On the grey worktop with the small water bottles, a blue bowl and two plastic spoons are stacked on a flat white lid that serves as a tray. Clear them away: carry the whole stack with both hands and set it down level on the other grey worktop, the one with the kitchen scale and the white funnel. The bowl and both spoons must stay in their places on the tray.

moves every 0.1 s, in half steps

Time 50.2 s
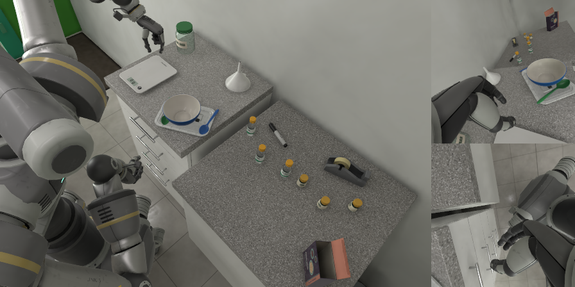C555 R442701369518542589500590457026t513520605i518559606m504559605r489559602l477560592e456688273 L449663466498597476400500509016t512481605i513441606m506463563r492466555l482467550e389574434

done
